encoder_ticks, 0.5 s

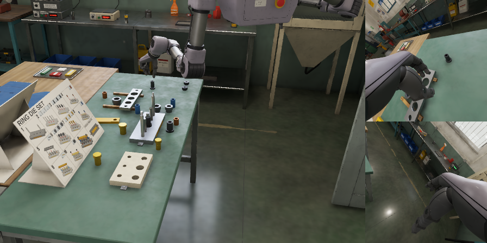R joints -13 69 127 43 -62 40, 449 -425 376, 0 0 -100, 100 0 0, 96, tips 15 -12 123, 26 105 124, 5 106 125, -16 106 122, -40 102 103. L joints -5 6 102 -7 -62 23, 454 335 158, 1 -1 -100, -94 -33 0, 40, tips 14 -19 124, 23 -75 125, 5 -74 125, -11 -40 66, -27 -38 59. Torso joints 673. Base. Camera -1314 820 869, 82 -31 -48, -35 -94 2
1905,2831,3497,2536,1337,2499,96,15,-12,123,26,105,124,5,106,125,-16,106,122,-40,102,103,1989,2118,3210,1969,1342,2315,40,14,-19,124,23,-75,125,5,-74,125,-11,-40,66,-27,-38,59,673,0,0,2048

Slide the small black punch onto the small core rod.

1906,2831,3497,2538,1337,2498,96,15,-12,123,26,105,124,5,106,125,-16,106,122,-40,102,103,2207,2074,2898,2038,1461,2105,40,15,-19,124,23,-74,125,5,-74,125,-11,-40,66,-27,-38,59,673,0,0,2048
